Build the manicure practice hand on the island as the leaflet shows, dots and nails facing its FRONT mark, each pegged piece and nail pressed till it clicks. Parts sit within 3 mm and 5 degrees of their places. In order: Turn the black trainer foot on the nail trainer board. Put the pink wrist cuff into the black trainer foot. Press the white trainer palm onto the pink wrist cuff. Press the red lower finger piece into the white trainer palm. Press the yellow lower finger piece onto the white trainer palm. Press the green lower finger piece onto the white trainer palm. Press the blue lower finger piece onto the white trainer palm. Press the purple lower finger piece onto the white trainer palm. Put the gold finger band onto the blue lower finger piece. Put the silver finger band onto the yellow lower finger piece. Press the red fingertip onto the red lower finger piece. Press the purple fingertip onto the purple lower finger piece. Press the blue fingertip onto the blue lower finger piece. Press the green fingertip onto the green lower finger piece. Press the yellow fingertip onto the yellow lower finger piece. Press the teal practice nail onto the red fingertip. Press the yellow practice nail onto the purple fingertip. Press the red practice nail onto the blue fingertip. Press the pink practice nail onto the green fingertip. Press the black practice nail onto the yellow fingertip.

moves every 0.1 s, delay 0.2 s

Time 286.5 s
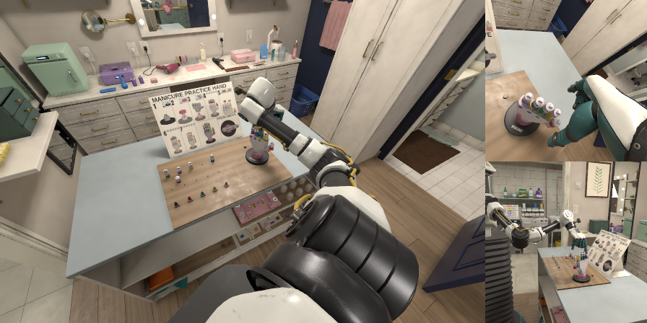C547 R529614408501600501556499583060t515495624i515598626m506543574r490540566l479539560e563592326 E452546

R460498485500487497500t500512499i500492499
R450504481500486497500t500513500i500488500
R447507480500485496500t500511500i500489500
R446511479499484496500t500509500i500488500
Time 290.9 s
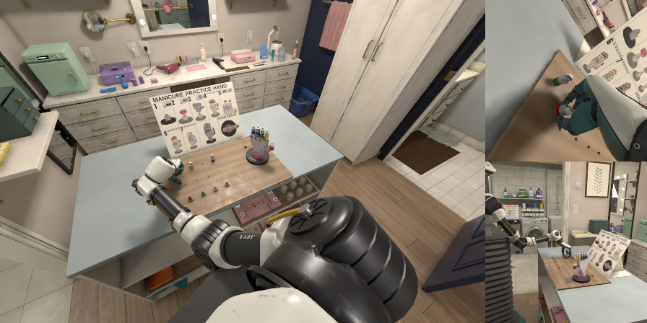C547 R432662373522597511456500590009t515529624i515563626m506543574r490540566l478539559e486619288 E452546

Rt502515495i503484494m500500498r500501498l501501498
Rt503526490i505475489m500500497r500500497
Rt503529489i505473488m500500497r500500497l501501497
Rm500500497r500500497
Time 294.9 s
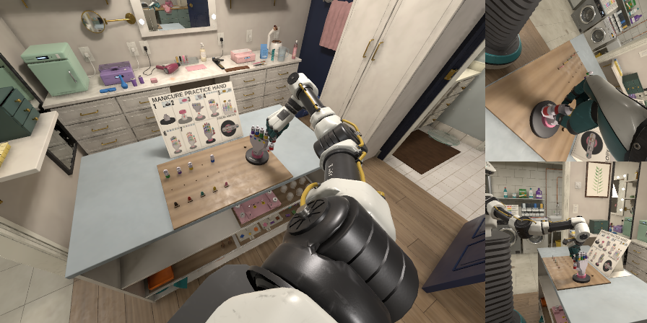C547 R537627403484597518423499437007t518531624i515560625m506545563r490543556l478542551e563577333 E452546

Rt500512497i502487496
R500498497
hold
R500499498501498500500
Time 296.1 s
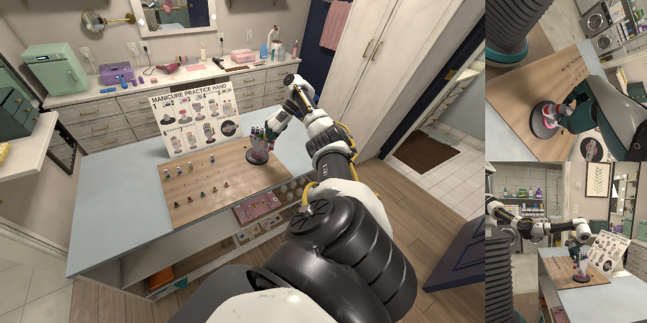C547 R536629403483597520429502430007t517531624i515561625m506545563r490544556l478542551e559579335 E452546

R500499498500501500500t501522492i504476490
R500501498500503500500t502524491i505474489
R501504497500505500500t503526489i503470486
R502508497i498470485
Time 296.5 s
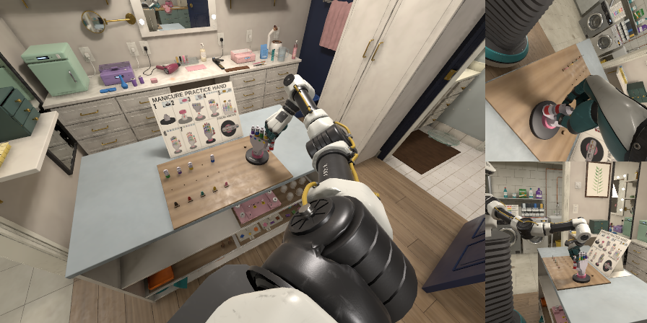C547 R536629403483597520428502430005t515533623i523561626m506545563r490544556l478542551e560579335 E452546

R500509498501502500500t508525490i504471486
R499511499i505472487
R499514499
Rt504526489i505472487
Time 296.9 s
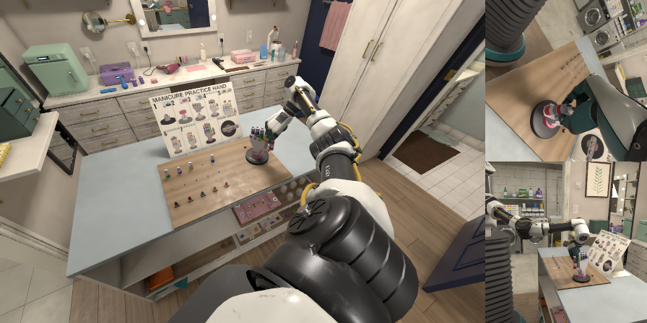C547 R536630404484596521425502434005t513532623i516561625m506545562r490544556l478542551e562579334 E452546

hold
R501508498
R501508498
hold
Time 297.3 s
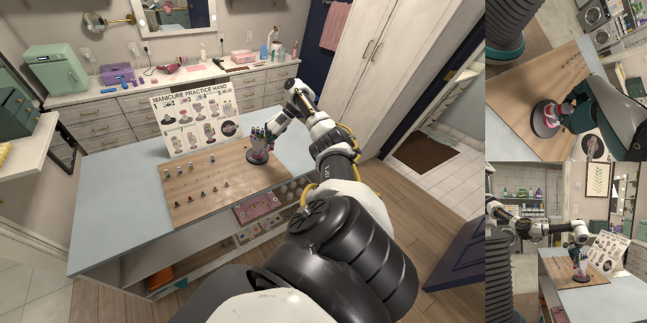C547 R536632404483596522425502433004t512533623i516560625m506545562r490544555l478542551e562580334 E452546

R501505498
R502498498
R502495498
R502495498
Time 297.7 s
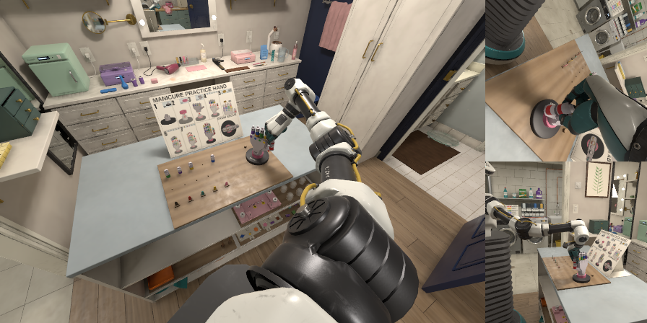C547 R536632404483596522425502433004t512533623i516560625m506545562r490544555l478542551e562579334 E452546

hold
hold
R501497498t503514496i502484494
R500498498t500501500i500498500
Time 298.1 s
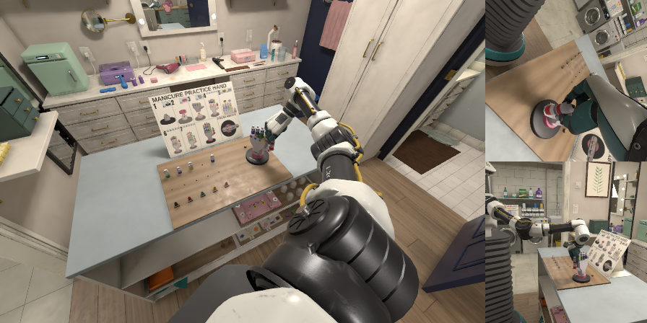C547 R536631403484596521425502434004t512533623i517560625m506545562r490544555l478542551e562579333 E452546

R501496497499501499500t500498500i500502500
R501495497498501500500t500497500i500504500
R502494496498501500500t501493500i500507500m500500502r500499502l500499501
R501494496498501501500t502493501i499507500m500499505r500499504l500498504
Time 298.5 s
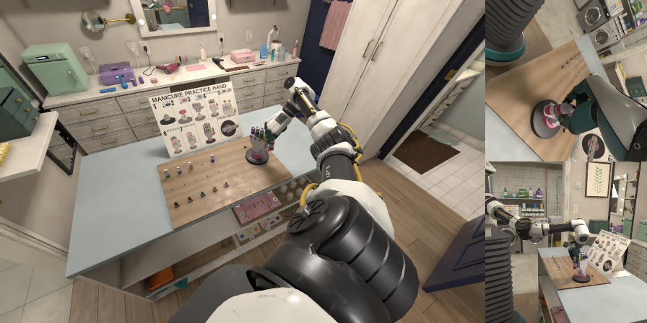C547 R536631403485597520425502434008t512531623i516563626m506545562r490544555l478542551e562579334 E452546

R501494496i499505500m500500506r500498507l501497504
R499496496500501500500m500500506r500499504l501499505
Rt501499500m500500506
Rt501500500i500499500m500500502r500500502l500500503
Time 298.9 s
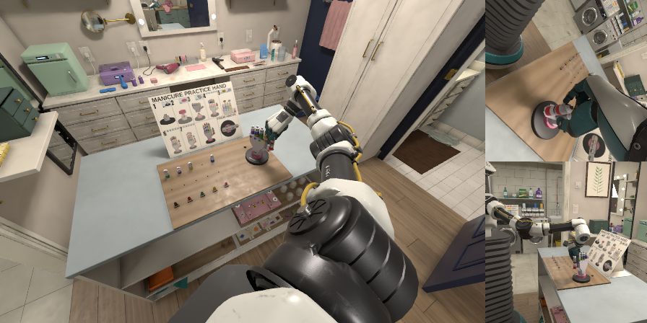C547 R536629403484597518424499435017t514525624i515570626m506544567r490542560l478540554e561578334 E452546

Rm500500502
Rm500500502r500500502l500500502
Rm500499503r500500502
Rl501500501
Rr500499501
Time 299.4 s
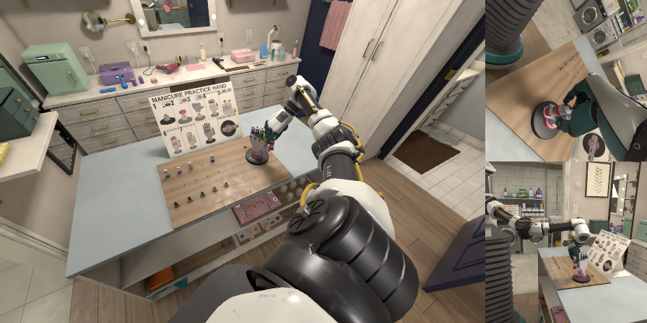C547 R536629402484597518424500435018t515524624i515570626m506544573r490542564l478539559e563578333 E452546

R500498498r500499501
Rt500504500i499495500r500499501
hold
Rt500504500i500494500
Rt500504500i501494500
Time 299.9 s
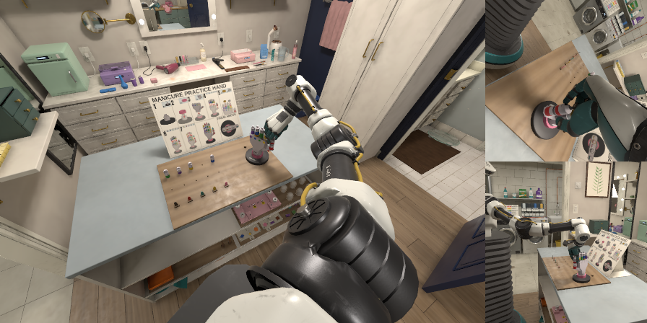C547 R536629403484597518424500435014t515526624i515568626m506543574r490540566l479539559e562578333 E452546

Ri501494500
Rt500503500i500499499
Rt500499500i500497499
Rt501514496i502483495m500500498r500500499l500500499
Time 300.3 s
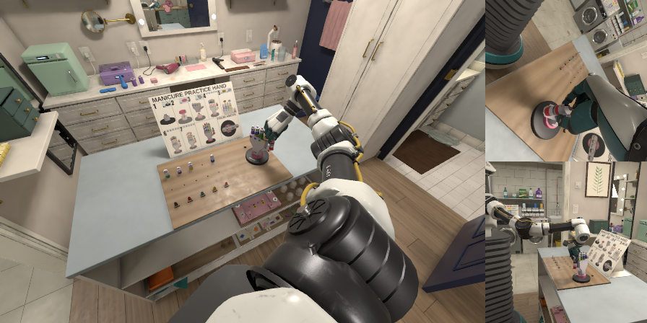C547 R536629403484597518424500435008t515530624i515563626m506543574r490540566l479539559e562578333 E452546

Rt503527489i505470487m500500497r500500497l500500497
Rt505537483i508463480m500500497
R500498497m500500497r500500497l501500497
Ri507463479m500500497r500500497l501501498
